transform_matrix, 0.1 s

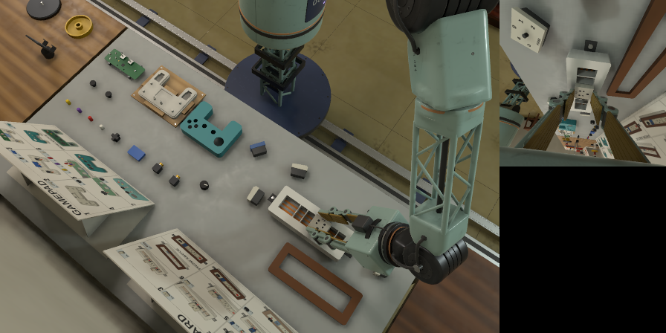R 537 -576 67, -63 0 -78, -1 -100 0, 44. Base. Camera 591 -897 1124, -26 29 -92, 79 61 -3
matrix: 0.779 -0.006 -0.627 0.537 -0.004 -1.000 0.004 -0.576 -0.627 -0.001 -0.779 0.067; gripper: 0.044
base: 0.000 0.000 0.000

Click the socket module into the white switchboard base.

matrix: 0.780 -0.006 -0.626 0.537 -0.004 -1.000 0.005 -0.576 -0.626 -0.001 -0.780 0.067; gripper: 0.059
